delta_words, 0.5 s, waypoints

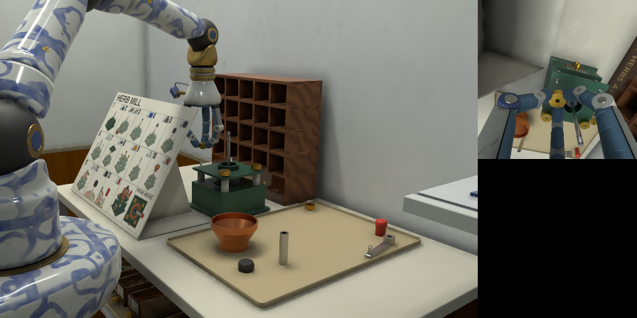R -84 230 1128, 0 100 -1, 91 0 41, 18, tips 0 -16 145, 15 9 145, -15 9 145. Base. Camera 1219, 0 23 97, 100 -1 0

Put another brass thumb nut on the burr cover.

R left 4 down 28 away 3 ccw 2 open 4t500529481i465480470m535479469 B500500500
